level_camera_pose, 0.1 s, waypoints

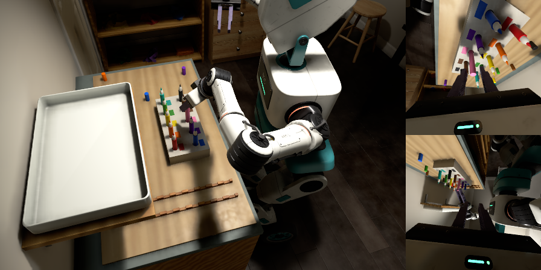R 93 660 1132, -8 37 -92, 100 0 -8, 31. L -55 776 790, -41 82 40, -70 0 -71, 40. Base. Camera 929, 0 77 64, 100 0 0
R523665533492537408600500492031 L486694447459582540430500429040 B500500500

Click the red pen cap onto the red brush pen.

R523665533492537408600499491031 L488687430459582540430500428040
